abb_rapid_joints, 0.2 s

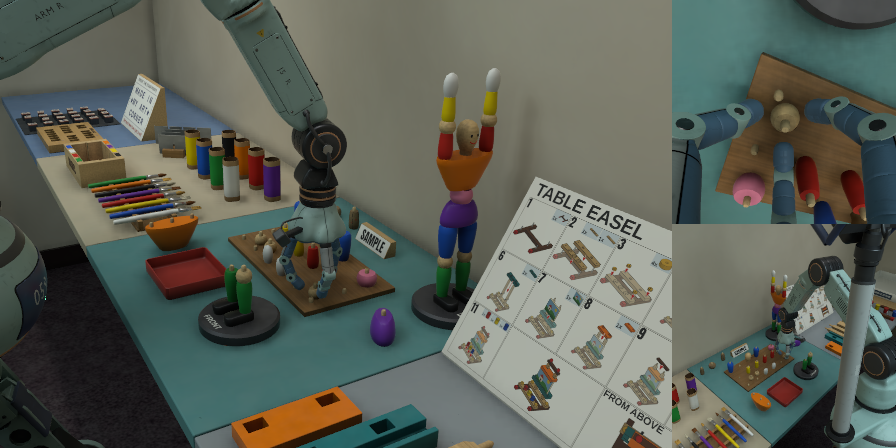R joints -5 49 95 -2 30 -95, 505 45 39, -1 0 -100, -19 98 0, 38, tips 0 -27 147, 23 14 147, -24 13 147. Torso joints 287. Base. Camera 318 -963 593, 20 90 -40, 98 -20 2
MoveAbsJ [-4.9,48.5,95.4,-1.7,29.6,-94.8], vmax, fine, tool0;
g_MoveTo 37.9;
Set_thumb [0.0,-26.8,146.6];
Set_index [23.1,13.7,147.1];
Set_middle [-23.6,13.2,147.0];
Set_torso [287.2];
Set_base [0.0,0.0,0.0];

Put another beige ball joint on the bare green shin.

MoveAbsJ [-4.9,49.8,95.1,-1.7,28.5,-94.8], vmax, fine, tool0;
g_MoveTo 27.7;
Set_thumb [0.0,-21.7,146.6];
Set_index [18.1,10.6,147.1];
Set_middle [-18.5,10.2,147.0];
Set_base [0.0,-0.2,0.0];
